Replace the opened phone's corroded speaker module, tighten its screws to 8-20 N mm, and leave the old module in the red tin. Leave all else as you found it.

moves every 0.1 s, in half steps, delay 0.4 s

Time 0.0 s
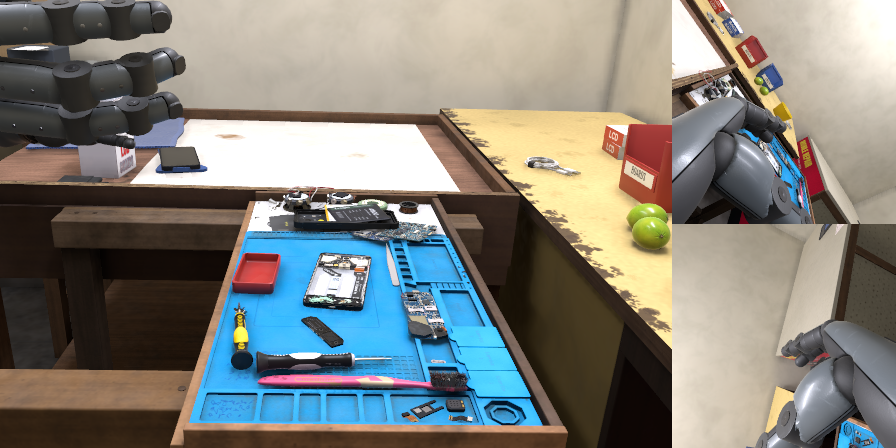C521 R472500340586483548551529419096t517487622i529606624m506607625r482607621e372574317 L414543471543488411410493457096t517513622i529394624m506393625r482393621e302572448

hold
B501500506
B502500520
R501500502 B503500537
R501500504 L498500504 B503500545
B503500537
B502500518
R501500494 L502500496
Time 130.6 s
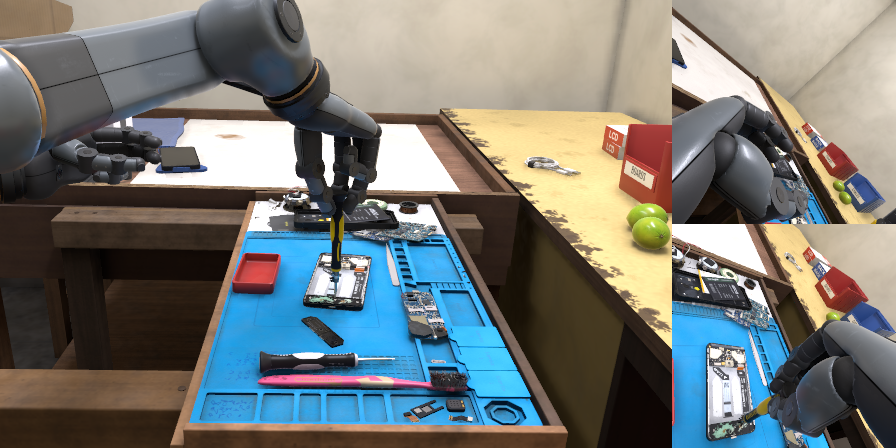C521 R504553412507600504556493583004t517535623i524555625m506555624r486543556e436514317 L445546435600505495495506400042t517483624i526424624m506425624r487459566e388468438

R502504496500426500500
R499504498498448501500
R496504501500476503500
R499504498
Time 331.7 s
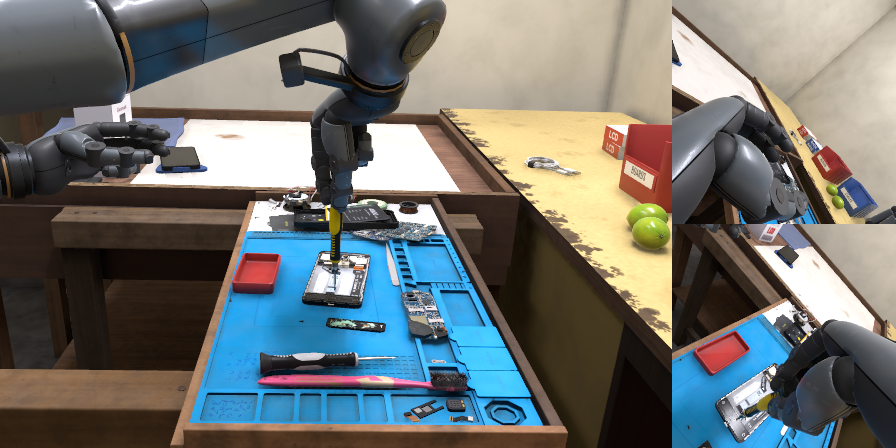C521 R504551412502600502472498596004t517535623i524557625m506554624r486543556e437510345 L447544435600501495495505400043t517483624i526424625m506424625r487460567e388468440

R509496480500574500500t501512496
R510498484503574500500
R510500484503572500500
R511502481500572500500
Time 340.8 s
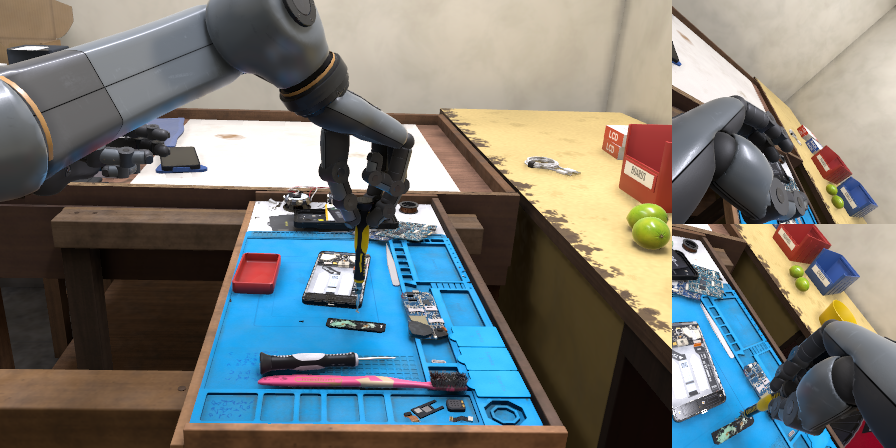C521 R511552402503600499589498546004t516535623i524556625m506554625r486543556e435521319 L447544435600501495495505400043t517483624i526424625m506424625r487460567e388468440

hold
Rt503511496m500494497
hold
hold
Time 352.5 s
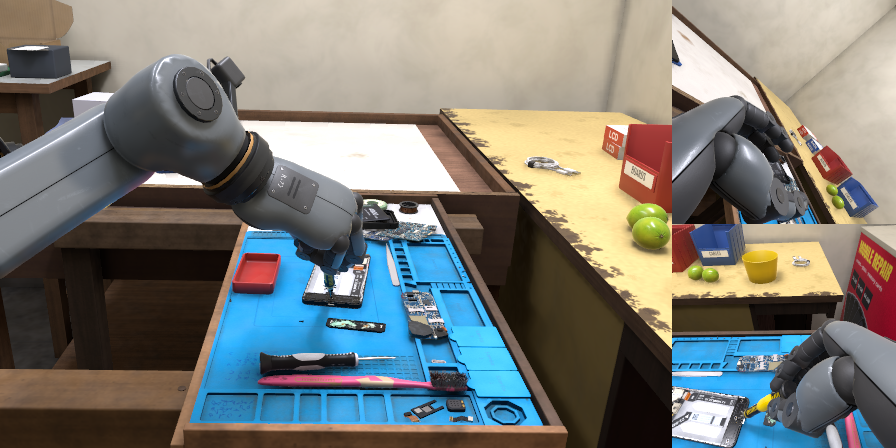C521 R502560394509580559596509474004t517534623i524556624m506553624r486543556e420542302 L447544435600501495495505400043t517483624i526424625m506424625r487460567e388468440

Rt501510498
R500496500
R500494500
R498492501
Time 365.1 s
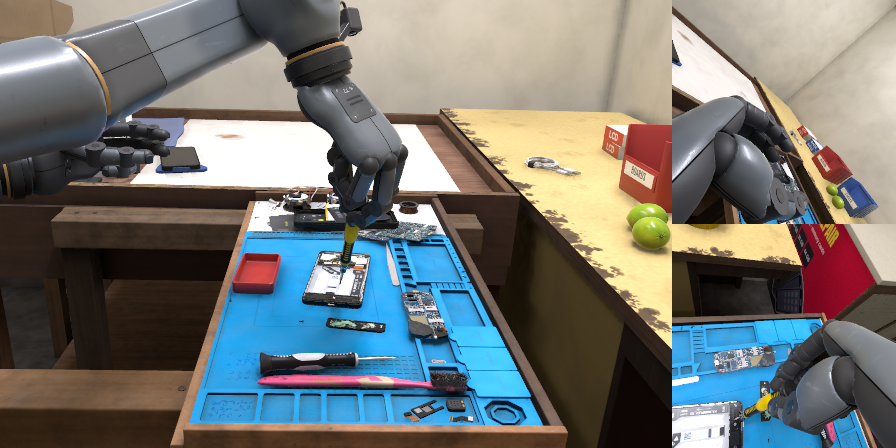C521 R508551405491597521574521436003t517536623i524557625m506553625r486542557e437517343 L447544435600501495495505400043t517483624i526424625m506424625r487460567e388468440

R498502507493410498500e516508411
R501504494500388500500t501518493m500491495
R499502493501384502500t501520492i499488495m500490494 L501498494
R498500497501384502500e498496397
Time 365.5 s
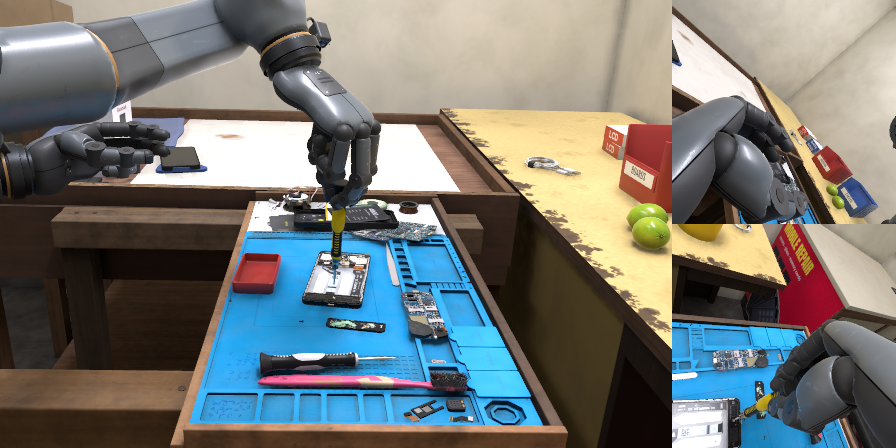C521 R504550413500600498579499439003t517536623i524557625m506553625r486542557e436515350 L447544435600501495495505400043t517483624i526424625m506424625r487460567e388468440

R498500501503384500500t502520492m500489494 L500500503
R498500501503388500500
R500498500503394500500e499482473
R502498499503398500500
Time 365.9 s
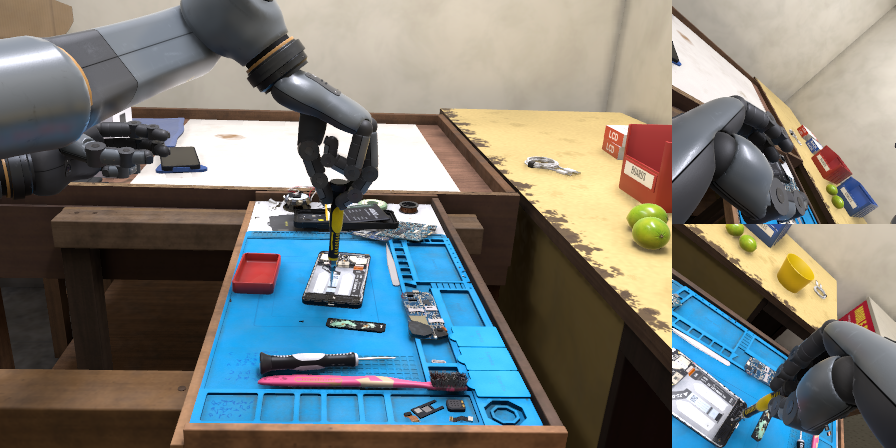C521 R504551412501600497599499515003t516536623i524557625m506554625r486542557e437516327 L447543435600501495495505400043t517483624i526424625m506424625r487460567e388468440

R503496500503402500500 L498500501
R501496502503408500500
R501498502503422500500
R501498502500432500500
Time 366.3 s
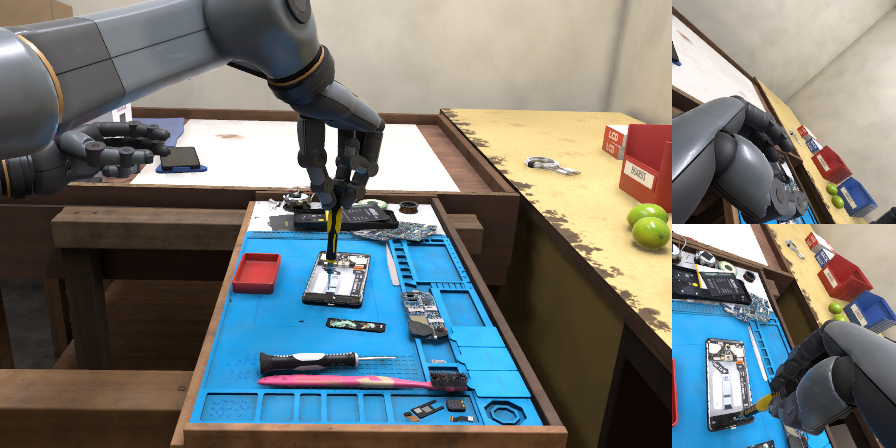C521 R504551412503600498558500582003t516536623i524556625m506554625r486542557e437513321 L447544435600501495495505400043t517483624i526424625m506424625r487460567e388468440

R502498499499438498500
R500498500500454500500
R498500501500478500500
hold
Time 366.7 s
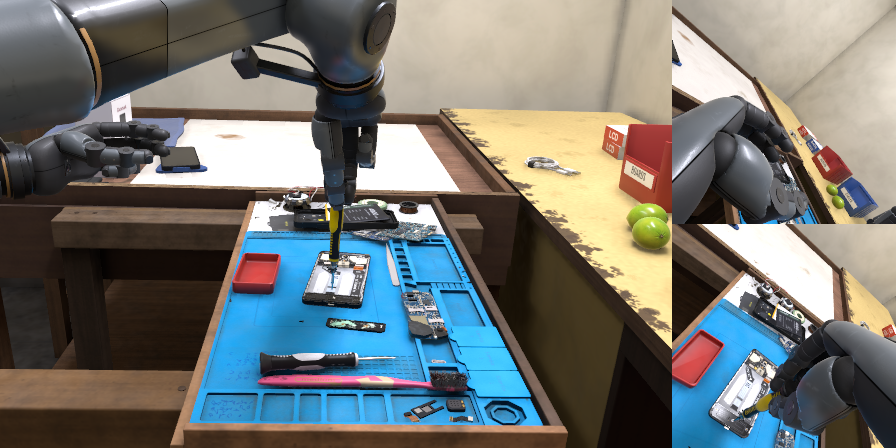C521 R504551413502600502498498600003t516536623i524556625m506554625r486542557e438510335 L447544435600501495495505400043t517483624i526424625m506424625r487460567e388468440

hold
R502500496
L500500500
hold
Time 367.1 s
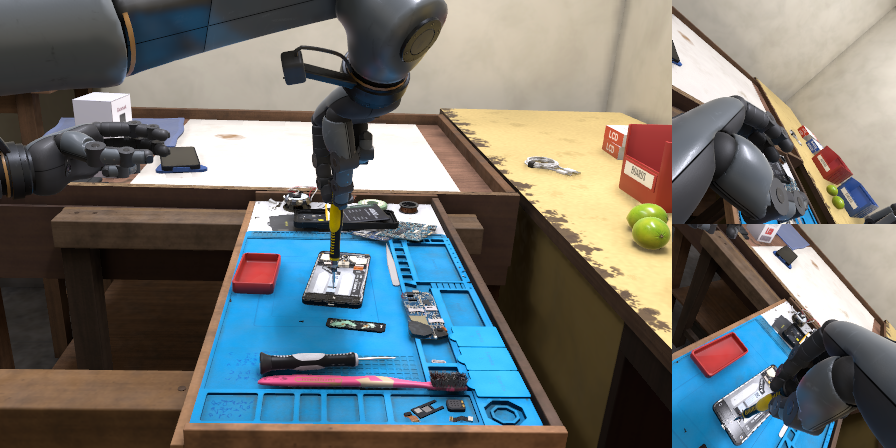C521 R504551413501600503471498596003t516536623i524556625m506554625r486542557e438506346 L447544435600501495495505400043t517483624i526424625m506424625r487460567e388468440

hold
R498502501t502518493m500490494
R500504503t502516494i499490496m500491495
R499506506t502514495
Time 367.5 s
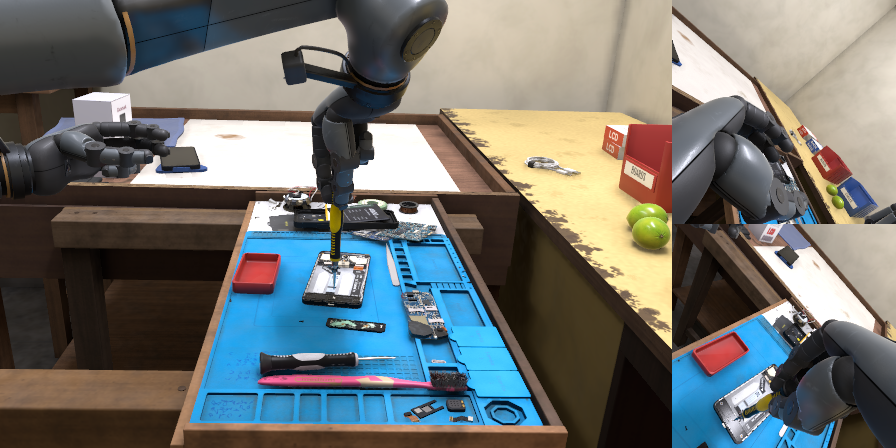C521 R504551413502600502472498596003t516536623i524556625m506554625r486542557e438506346 L447544435600501495495505400043t517483624i526424625m506424625r487460567e388468440

R499506506t502513496i500492497m500492496
Rt501510497i500493498m500494497r500501499
Ri500494498
Rm500495497
Rt501508498i500495498m500496498
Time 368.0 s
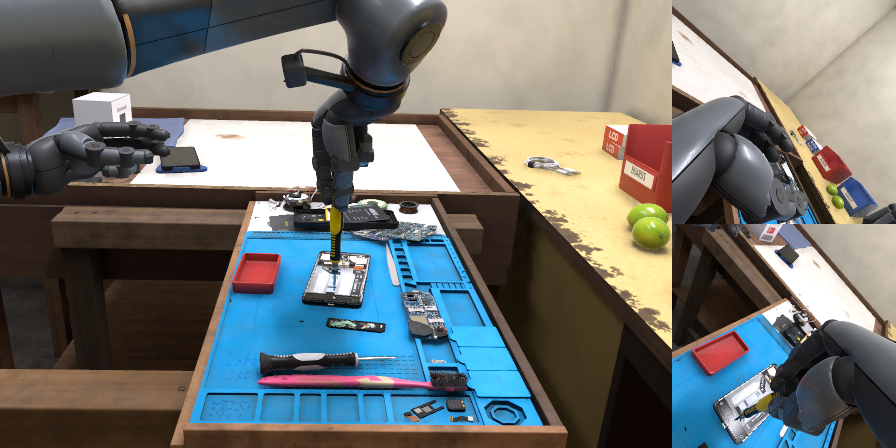C521 R504552413502600502472498596003t516535623i524556624m506553624r486542557e438507346 L447544435600501495495505400043t517483624i526424625m506424625r487460567e388468440

hold
hold
R499502498t501508498
R498502497
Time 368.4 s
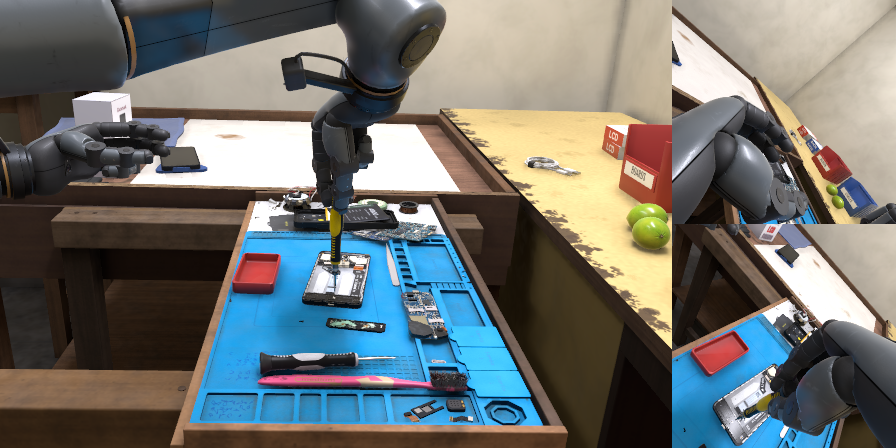C521 R504552413502600502472498596004t517535623i524557625m506554624r486543556e438507347 L447544435600501495495505400043t517483624i526424625m506424625r487460567e388468440

hold
R500500497
hold
hold
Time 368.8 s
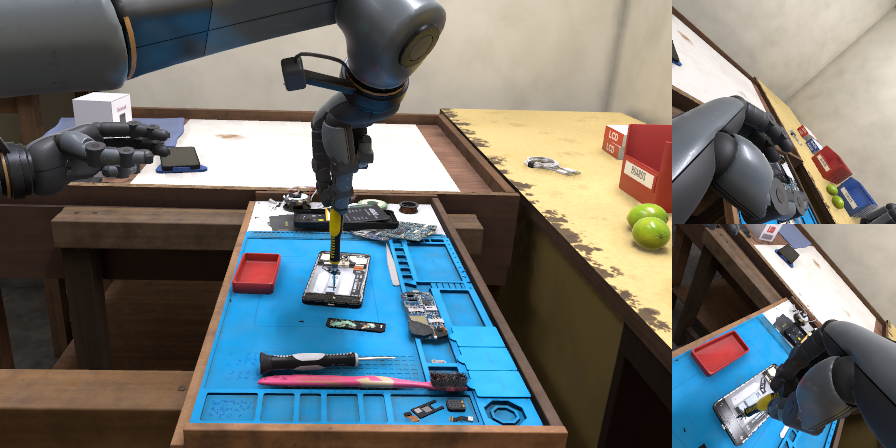C521 R504553413502600502472498596004t517535623i524557625m506554624r486543556e438507346 L447544435600501495495505400043t517483624i526424625m506424625r487460567e388468440

R500498497
R499496496
hold
hold
R500500500
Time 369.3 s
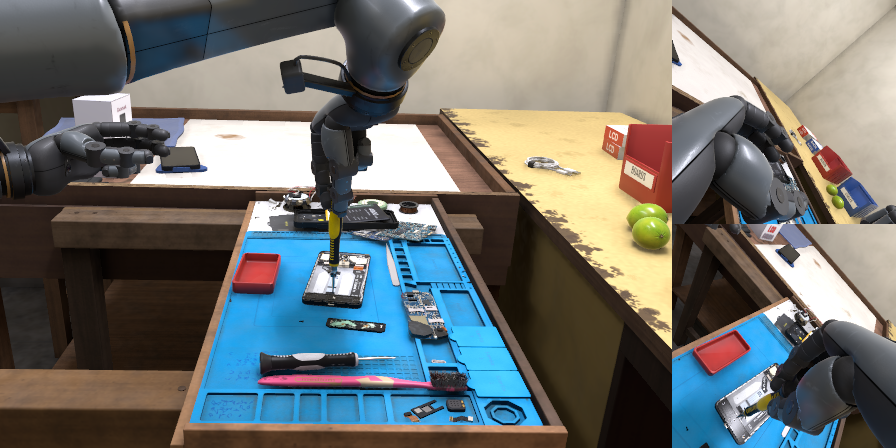C521 R504553413502600502472498596004t517535624i524557625m506554624r486543556e438507345 L447544435600501495495505400043t517483624i526424625m506424625r487460567e388468440

hold
hold
R500500500
R502502499
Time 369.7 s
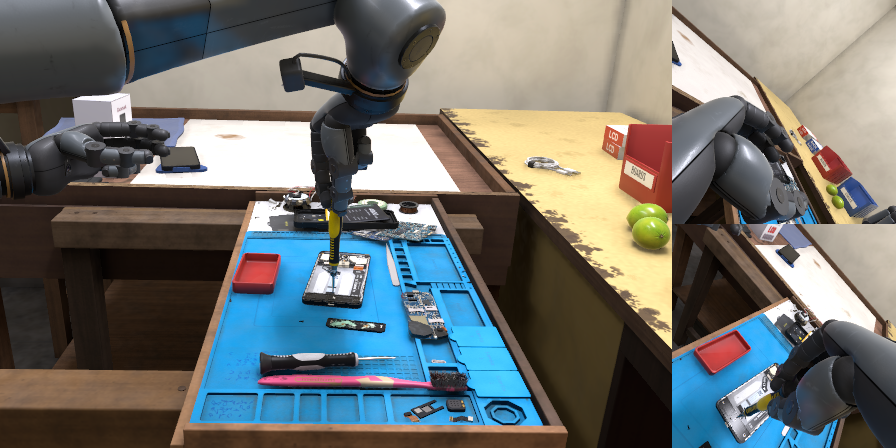C521 R504553412502600502472498596004t517535624i524557625m506554624r486543556e438507345 L447544435600501495495505400043t517483624i526424625m506424625r487460567e388468440

hold
R500502500
hold
hold
hold
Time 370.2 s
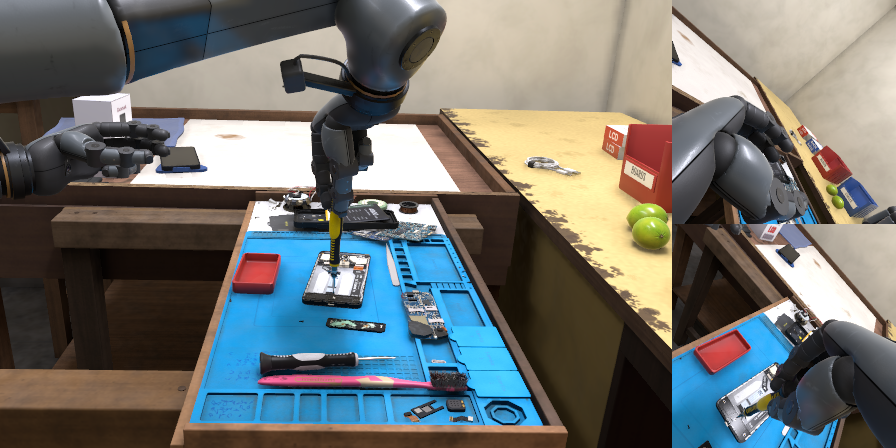C521 R504553412502600502472498596004t517535624i524557625m506554624r486543556e438507345 L447544435600501495495505400043t517483624i526424625m506424625r487460567e388468440

hold
R499502498
R499506498
R500506500
R500504500
R500504500
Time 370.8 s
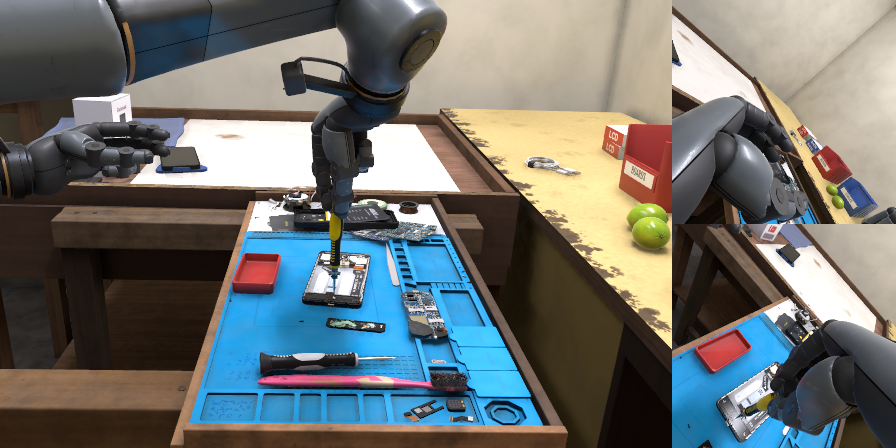C521 R504553412502600502472498596004t517535624i524557625m506554624r486543556e438508345 L447544435600501495495505400043t517483624i526424625m506424625r487460567e388468440

Rt500510497
Rt501511496i500494498m500495497
R500504500500504500500t501512496
R503504500500528500500
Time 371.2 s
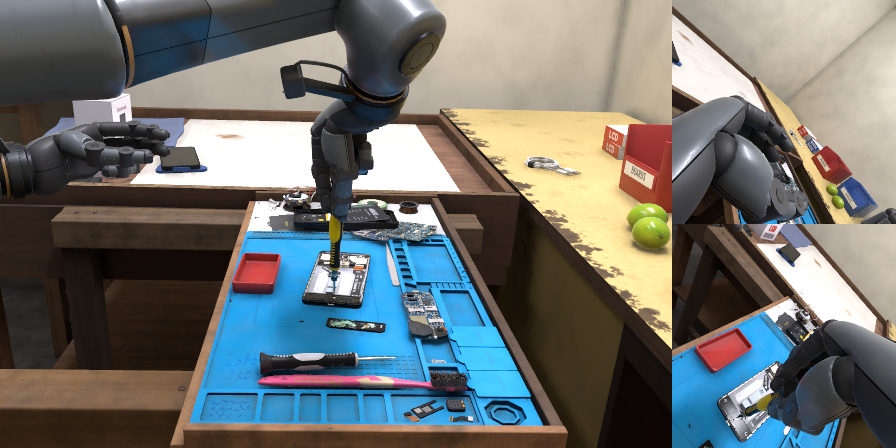C521 R504554412502600502472498596004t517535624i524557624m506554624r486543556e438508345 L447544435600501495495505400043t517483624i526424625m506424625r487460567e388468440

R502504499500552500500i500493498e506524414
R499506498500564500500
R498506501500574500500
R498506504501586502500
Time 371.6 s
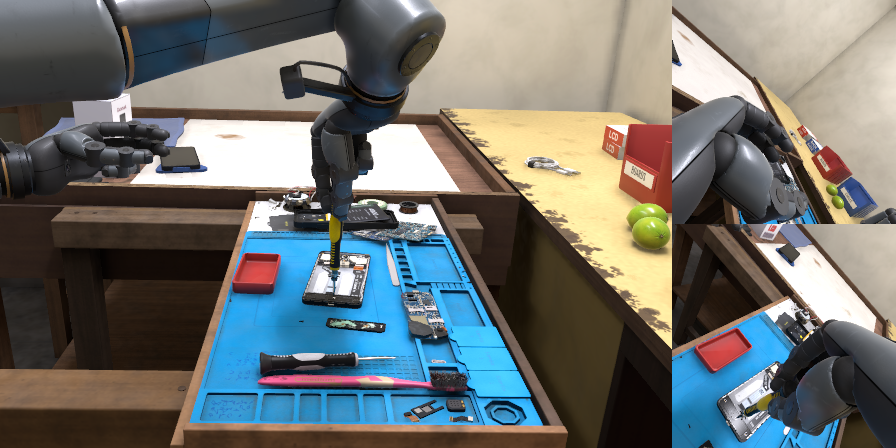C521 R504554412502600502475498597004t517535623i524557625m506554624r486543556e438510341 L447544435600501495495505400043t517483624i526424625m506424625r487460567e388468440

R498508504501596502500e489534457
R500506503500602500500e487550487
R502506503502608499500
R505506503502610499500
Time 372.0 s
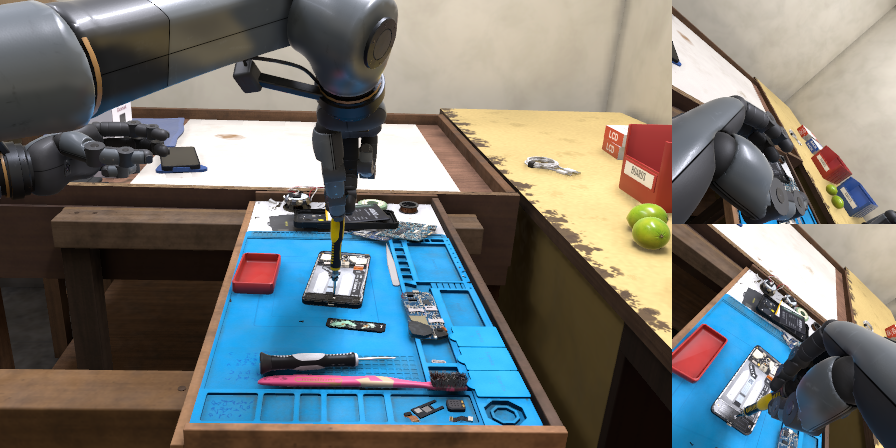C521 R505554412503600500525499597004t516535623i524556625m506554624r486543556e438513324 L447543435600501495495505400043t517483624i526424625m506424625r487460567e388468440

R504506502500612500500
R503506500500614500500
R501506502499612498500e500492597
R501506502499612498500
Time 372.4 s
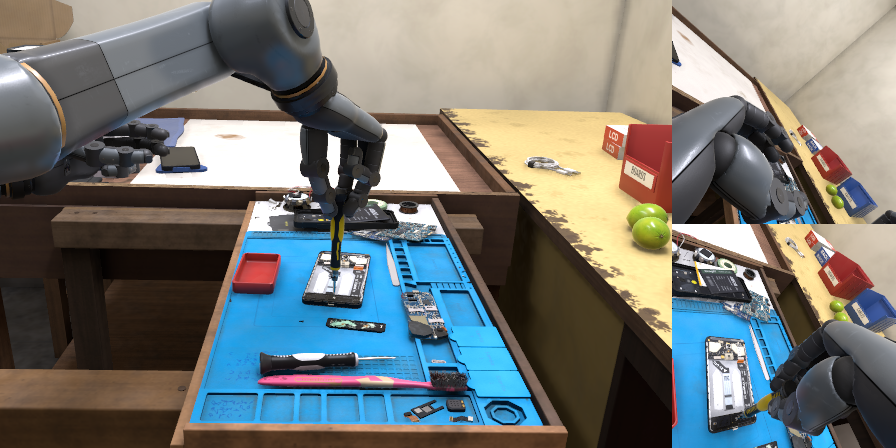C521 R505554413502600499585499553004t516535623i524556625m506554624r486543556e436520325 L447543435600501495495505400043t517483624i526424625m506424625r487460567e388468440

R503504500499606498500
R500506500498584501500e479472603
R499506498498564501500e482460580
R499506498498556501500e474456580
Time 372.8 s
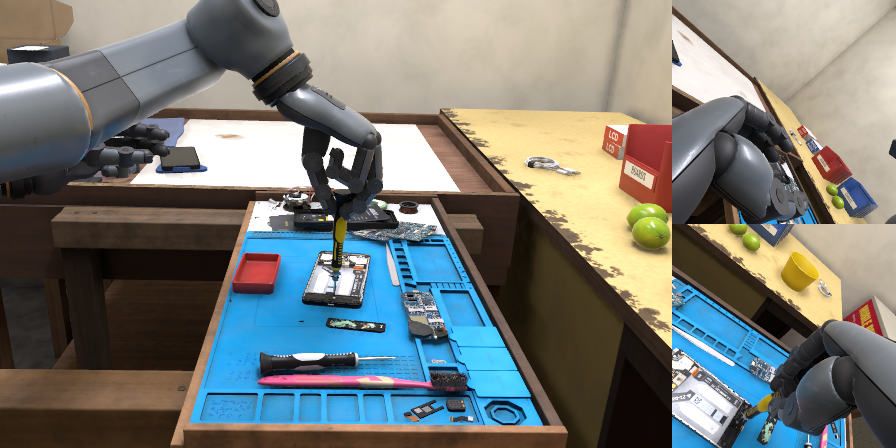C521 R506554413501600498597499474004t516535623i524557625m506554624r486543556e436519345 L447544435600501495495505400043t517483624i526424625m506424625r487460567e388468440

R500506500500550500500
R500504500500532500500
Re487488523
hold
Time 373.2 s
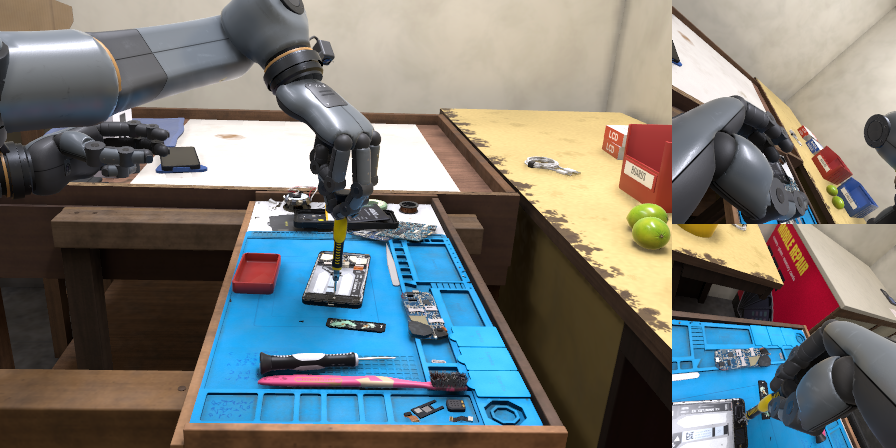C521 R506554412499600497566499425004t516535623i524557625m506554624r486543556e431511364 L447543435600501495495505400043t517483624i526424625m506424625r487460567e388468440

hold
R500504500500500500500
R500504503
R500498503
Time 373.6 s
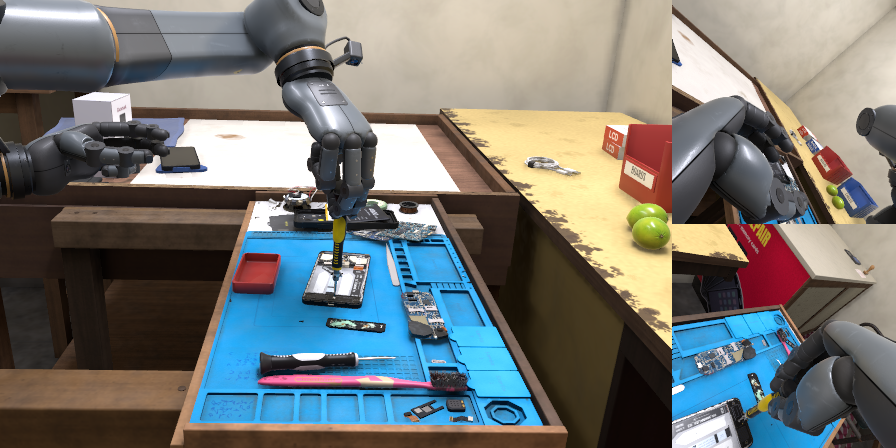C521 R506554413499600497551498414004t516535623i524557625m506554624r486543556e427508372 L447544435600501495495505400043t517483624i526424625m506424625r487460567e388468440

R500492500500496500500
R500492500500478500500t501509498i500494498m500496499e526518452
R500496500500458500500e533538426
R500498500500450500500t501510497i500493497m500495498
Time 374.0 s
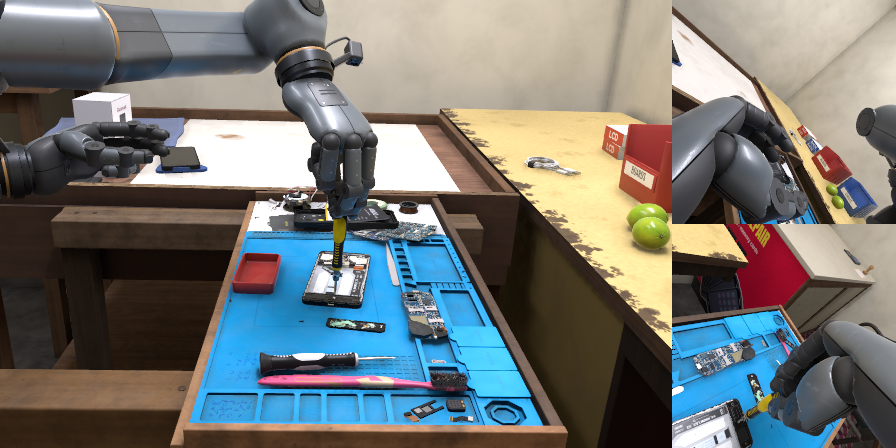C521 R506554412499600497551498414004t516535623i524557625m506554624r486543556e427508372 L447544435600501495495505400043t517483624i526424625m506424625r487460567e388468440

R499498498500446500500t501511496
R498498501500428500500
R498500501501406502500
R496500501501392502500
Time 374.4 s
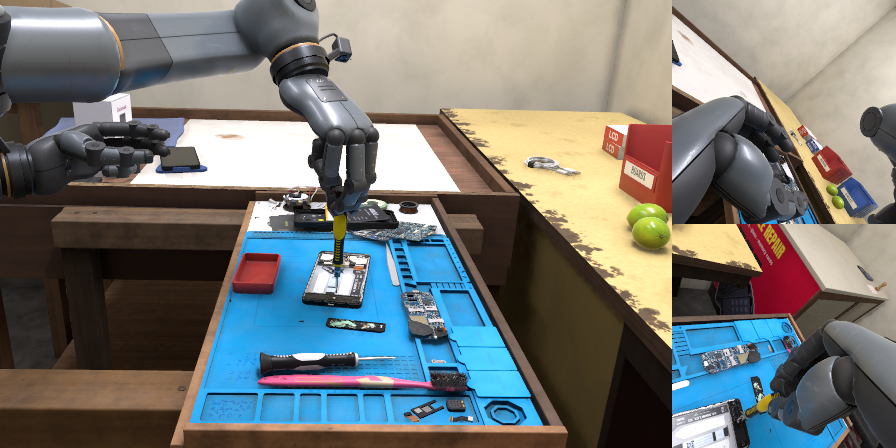C521 R506553413499600497568498426004t516535624i524557625m506554625r486543556e433513360 L447544435600501495495505400043t517483624i526424625m506424625r487460567e388468440

R496500501500388500500
R497500502500388500500
R497500502501390502500
R496500501501392502500e497486448
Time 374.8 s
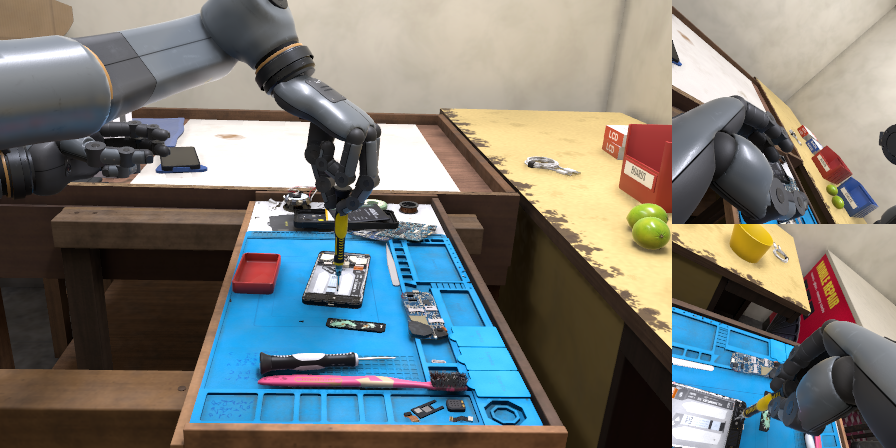C521 R506553413501600497597499477004t516535623i524557624m506554625r486543556e437518338 L447544435600501495495505400043t517483624i526424625m506424625r487460567e388468440

R497498500503396500500
R500498500501400502500
R500498503501402502500
R500498503501406502500
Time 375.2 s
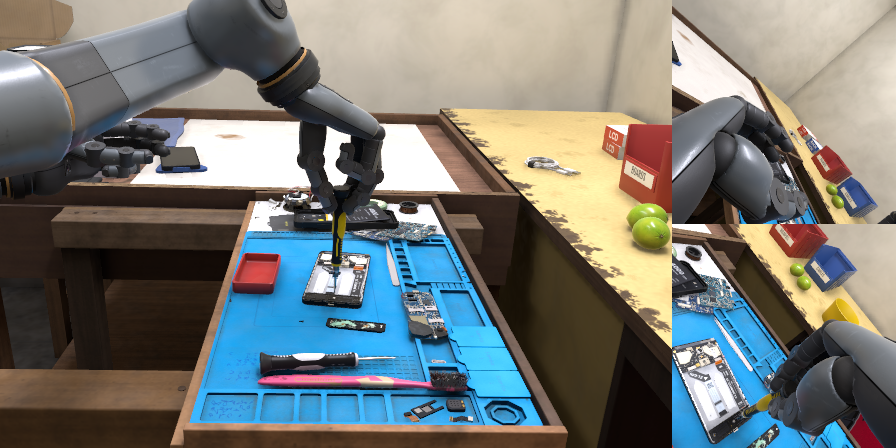C521 R505553413503600498583499555004t516535623i524557624m506554625r486543556e437517323 L447544435600501495495505400043t517483624i526424625m506424625r487460567e388468440

R498498501501418502500
R498498501501430502500
R499498498500438500500
R497498500500458500500
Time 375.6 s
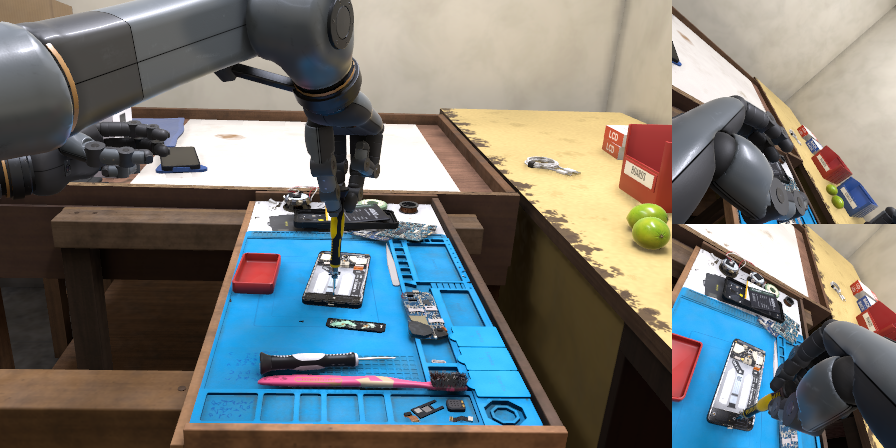C521 R505553413503600500525499597004t516535623i524557624m506554625r486543556e438514328 L447544435600501495495505400043t517483624i526424625m506424625r487460567e388468440

hold
R500500497499498498500
hold
R502500499
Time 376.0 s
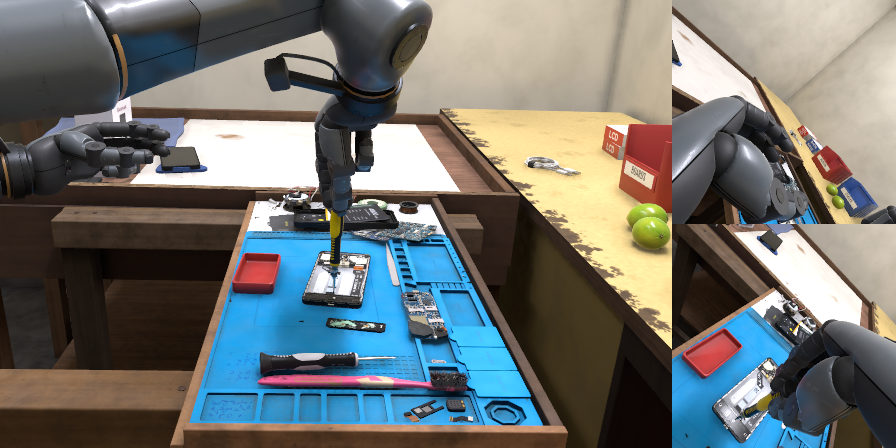C521 R504553413501600502475498597004t516535623i524557624m506554625r486543556e438508345 L447544435600501495495505400043t517483624i526424625m506424625r487460567e388468440

hold
hold
R498502501
R498504501
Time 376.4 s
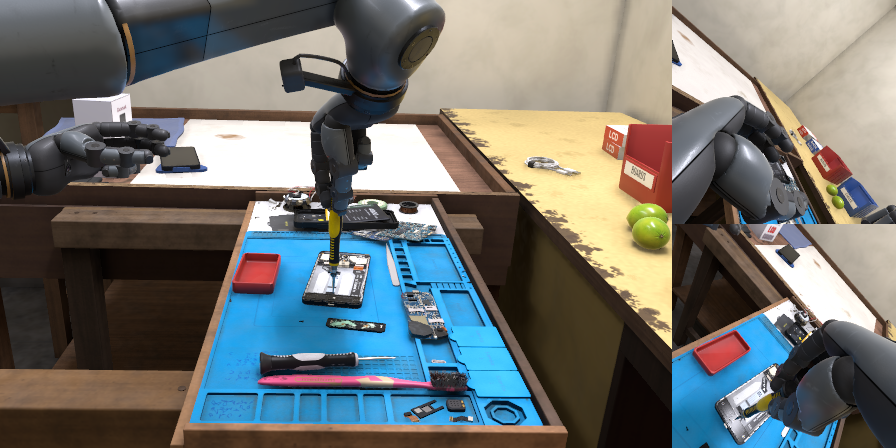C521 R504553413502600502472498596004t516535623i524557624m506554625r486543556e438508345 L447544435600501495495505400043t517483624i526424625m506424625r487460567e388468440

R501504502
hold
hold
hold
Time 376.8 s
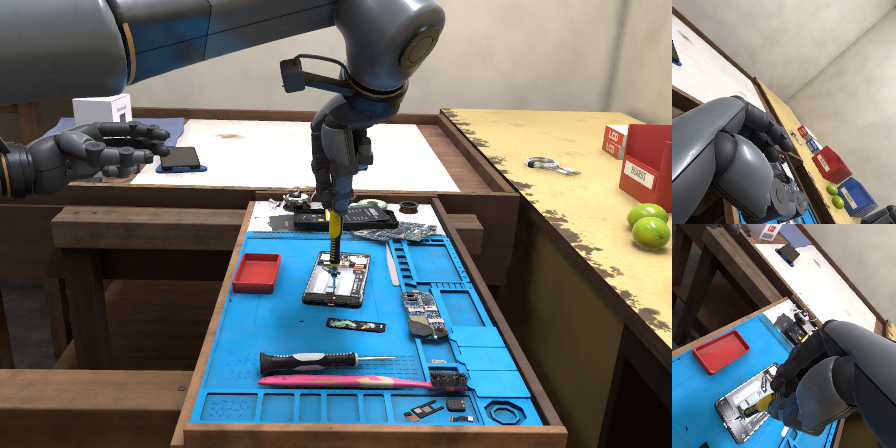C521 R504553413502600502472499596004t516535623i524557624m506554625r486543556e438508345 L447544435600501495495505400043t517483624i526424625m506424625r487460567e388468440

R499498498
hold
R499500498
hold
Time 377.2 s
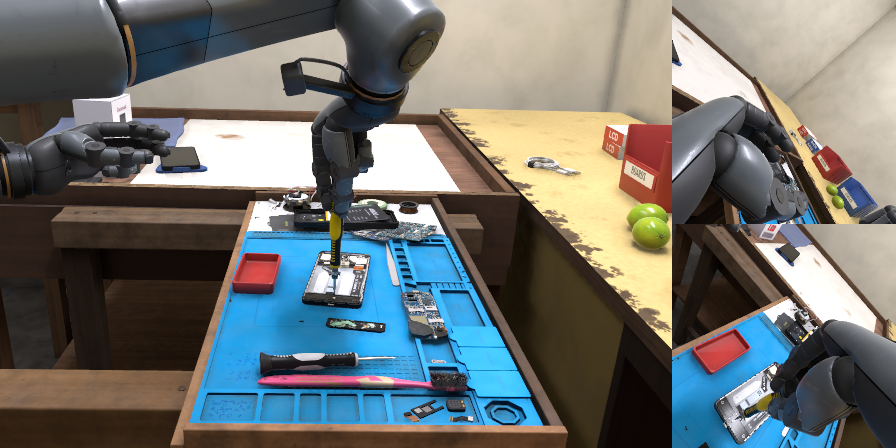C521 R504553413502600502472499596004t516535623i524557624m506554625r486543556e437508346 L447544435600501495495505400043t517483624i526424625m506424625r487460567e388468440

hold
hold
R500500500
R500502500t502511497m500494497
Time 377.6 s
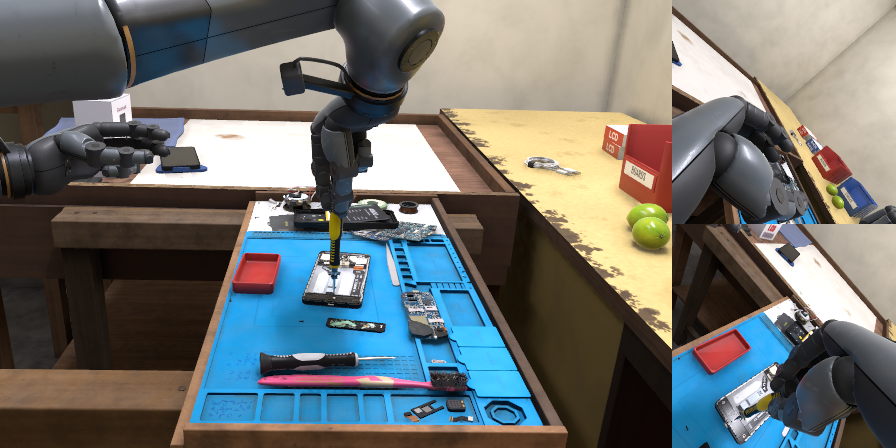C521 R504553413502600502472499596004t516535623i524557624m506554625r486543556e438508345 L447544435600501495495505400043t517483624i526424625m506424625r487460567e388468440

R500504500
R500506500
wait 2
R502504499500526500500
R503504500500554500500
R500504497500566500500e501526408
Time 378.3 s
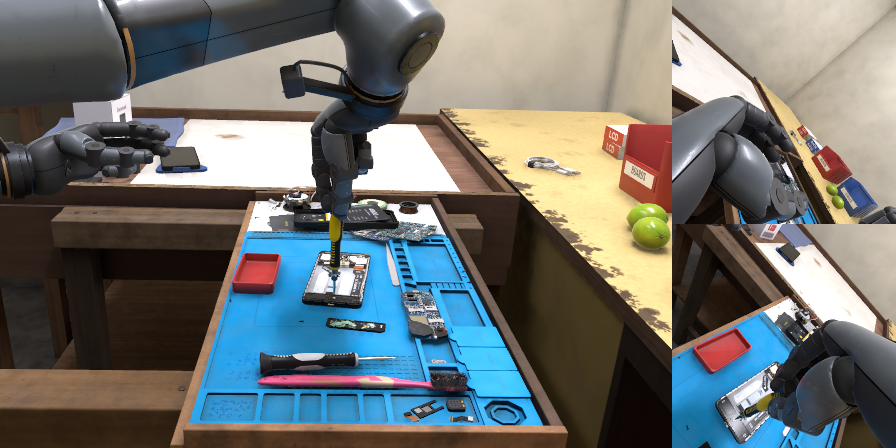C521 R504554413502600502472499596004t517535623i524556624m506554624r486543556e438508346 L447543435600501495495505400043t517483624i526424625m506424625r487460567e388468440

R502506499501574502500
R501506502501586502500
R501506504500596500500e487542462
R501506502502606499500e487556490
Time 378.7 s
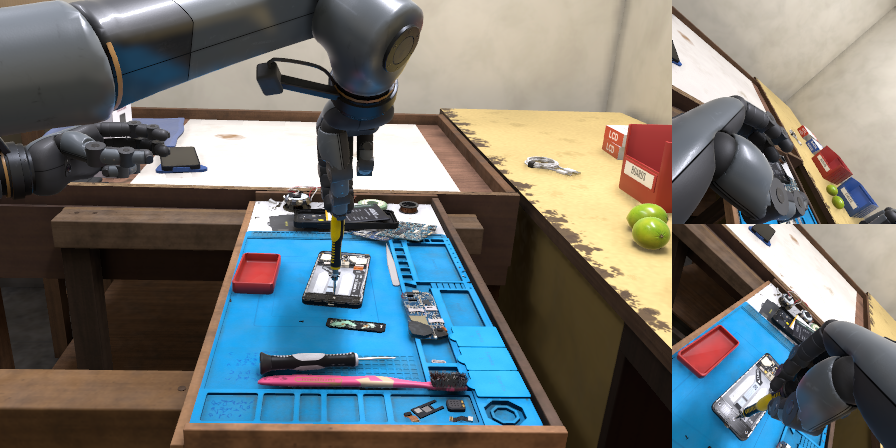C521 R505554413503600501503499600004t517535623i524556624m506553624r486543556e438513332 L447543435600501495495505400043t517483624i526424625m506424625r487460567e388468440

R503506500502612499500
R504506499502612499500
R503506500500612500500
R503504500500614500500
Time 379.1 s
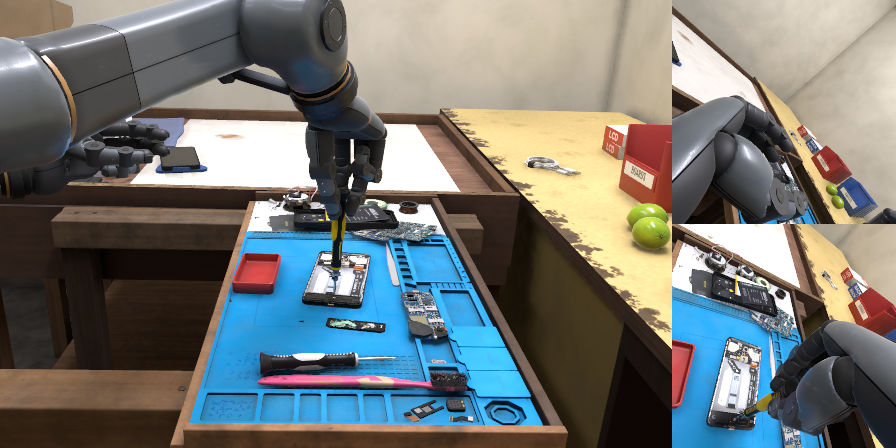C521 R505554413502600499566499575004t517535623i524556624m506553624r486543556e436520324 L447543435600501495495505400043t517483624i526424625m506424625r487460567e388468440

R500506500499614498500e499488595
R497504500499612498500
R498504497497606500500
R497504500498588501500e478468604
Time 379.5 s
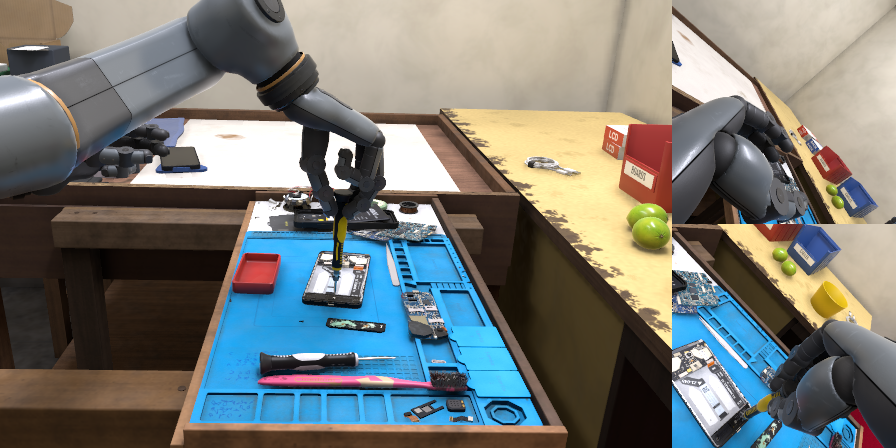C521 R506554413501600499600499502004t517535623i524556624m506553624r486543556e436523335 L447544435600501495495505400043t517483624i526424625m506424625r487460567e388468440

R496506501498574501500e475454591
R496506498497564500500e470448590
R499504498499542498500
hold
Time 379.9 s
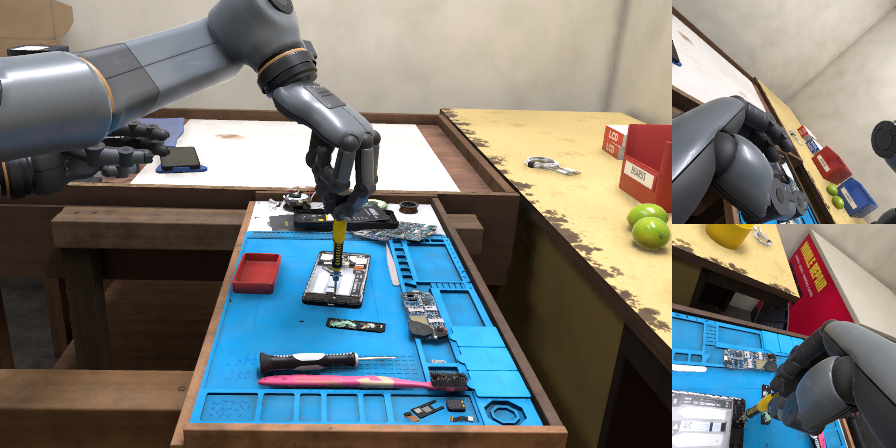C521 R505554412499600498575499434004t517535623i524556624m506553624r486543556e433518357 L447544435600501495495505400043t517483624i526424625m506424625r487460567e388468440

hold
hold
R500498500
R500492500500496500500t501512496m500496498
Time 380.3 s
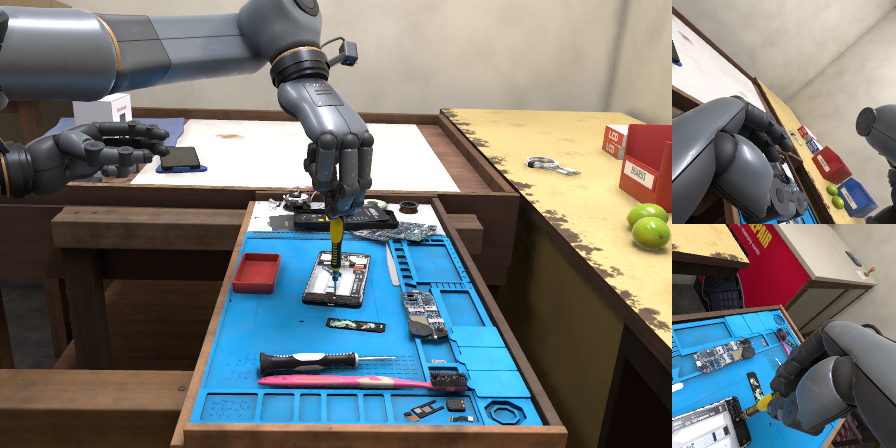C521 R505554412499600498551498414004t517535623i524556624m506553624r486543556e428510370 L447544435600501495495505400043t517483624i526424625m506424625r487460567e388468440

R500492500500474500500e522522454
R499496498500450500500e529546426
R498498497500440500500
R499498498500426500500
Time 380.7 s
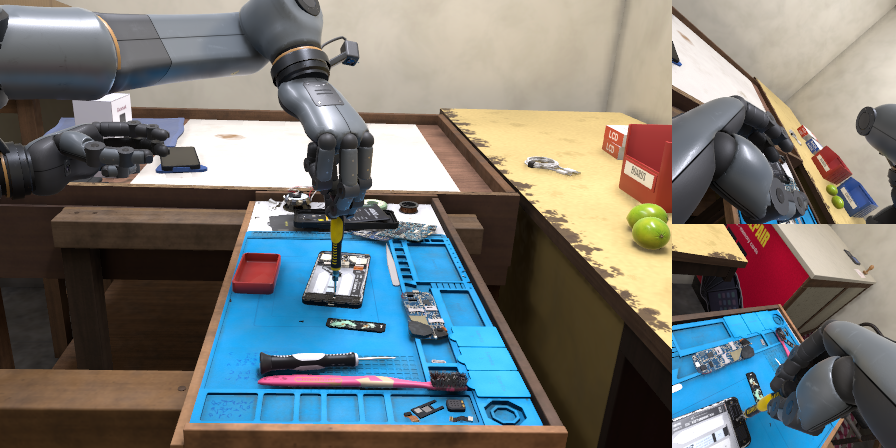C521 R505553412499600497552498414004t517535623i524556624m506553624r486543556e429510369 L447544435600501495495505400043t517483624i526424625m506424625r487460567e388468440

R500498503500408500500
R498500501500394500500
R497500500500390500500
R497500500501388502500
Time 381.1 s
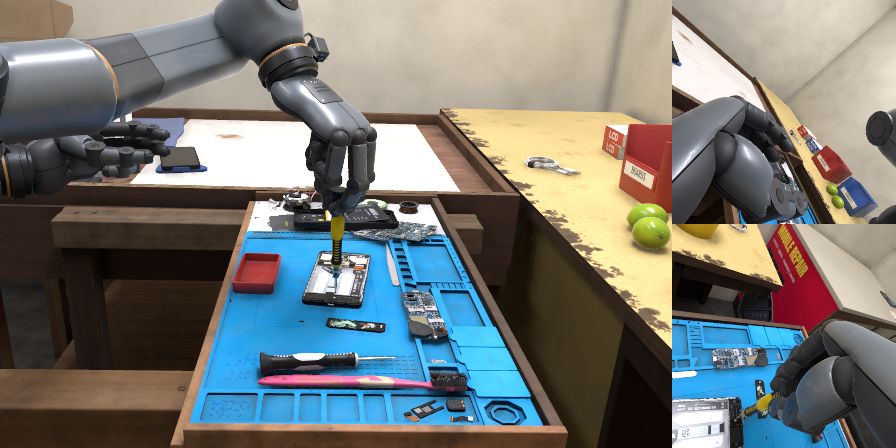C521 R505553412500600497583498445004t517535623i524557624m506554624r486543556e434519352 L447544435600501495495505400043t517483624i526424625m506424625r487460567e388468440

R497500502501388502500
R498500504501392502500
R500500503501396502500
R501498502501398502500
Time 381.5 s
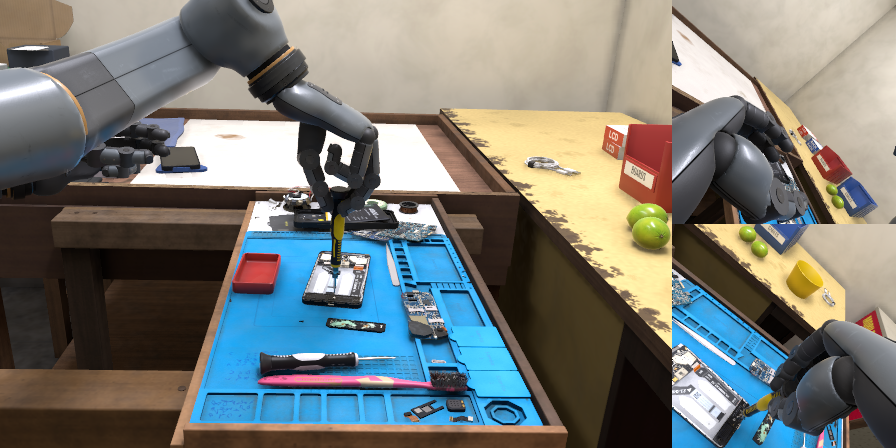C521 R505553412502600497598499522004t517535623i524557624m506554624r486543556e436522330 L447544435600501495495505400043t517483624i526424625m506424625r487460567e388468440

R501498502501398502500
R501496504501402502500
R501496504501416502500
R500498503502428499500
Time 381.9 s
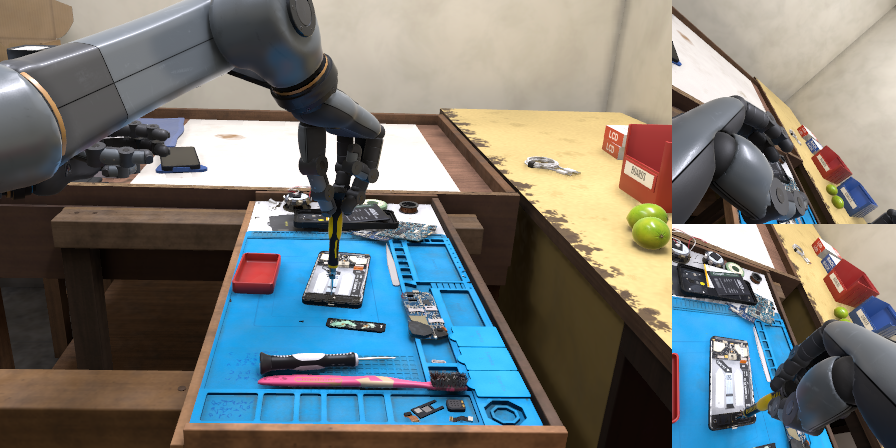C521 R504553412503600499554500584004t517535623i524557624m506554624r486543556e436520323 L447544435600501495495505400043t517483624i526424625m506424625r487460567e388468440

R500498503502434499500
R498498501500452500500
R497498502500478500500
hold
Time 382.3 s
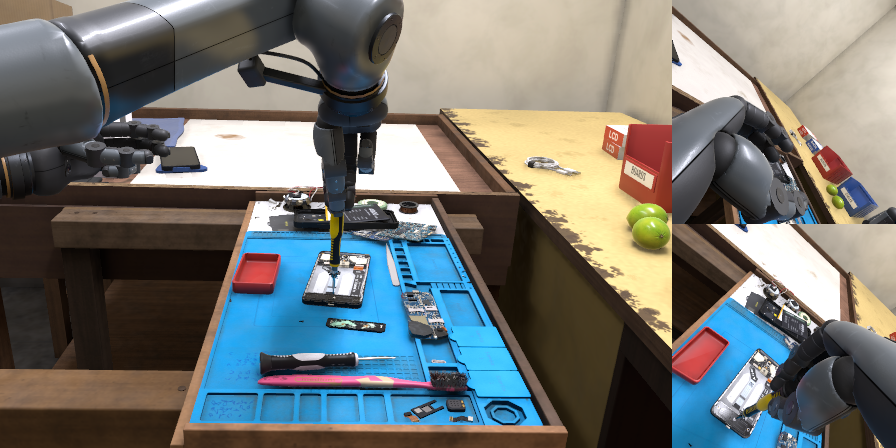C521 R504553413502600502493499600004t517535623i524557624m506554624r486543556e438514336 L447544435600501495495505400043t517483624i526424625m506424625r487460567e388468440

hold
hold
hold
R500502500
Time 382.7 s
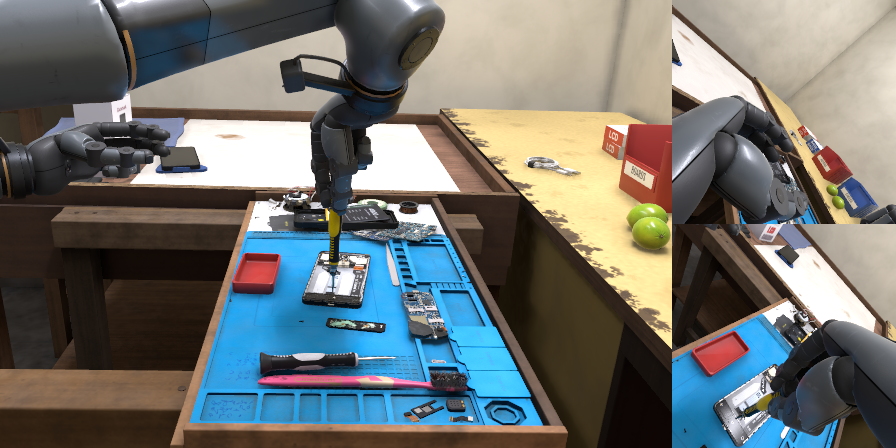C521 R504553413502600503471498596004t517535623i524557624m506554624r486543556e437509346 L447544435600501495495505400043t517483624i526424625m506424625r487460567e388468440

R500506497
hold
hold
R500498500
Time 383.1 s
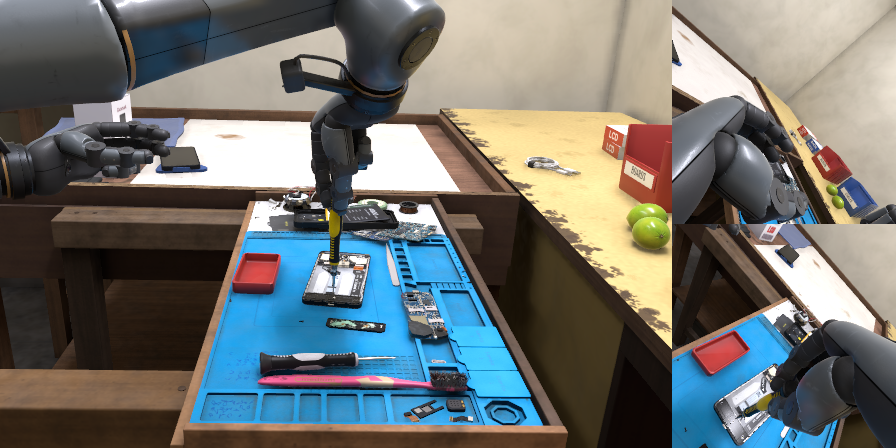C521 R504553413502600502472498596004t517535623i524557624m506554624r486543556e437509346 L447544435600501495495505400043t517483624i526424625m506424625r487460567e388468440

hold
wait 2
R499500498
hold
hold
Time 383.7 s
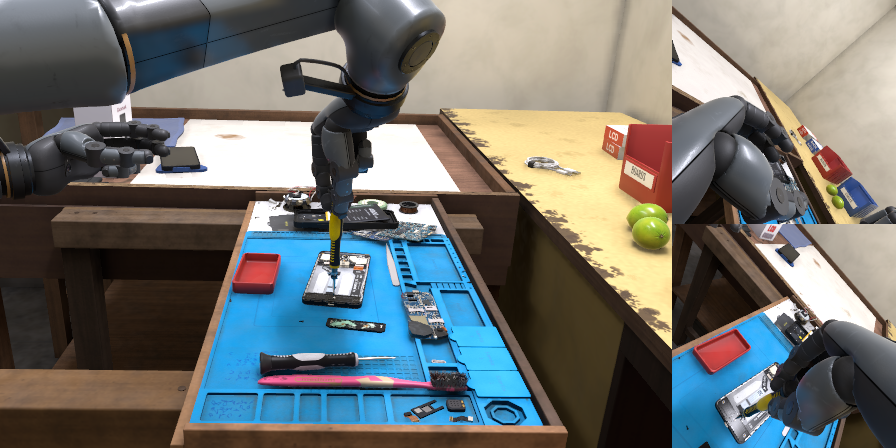C521 R504554413502600502472498596004t517535623i524557624m506554624r486543556e437509346 L447544435600501495495505400043t517483624i526424625m506424625r487460567e388468440

hold
R500500500
R500502500
R500504500
R500506500
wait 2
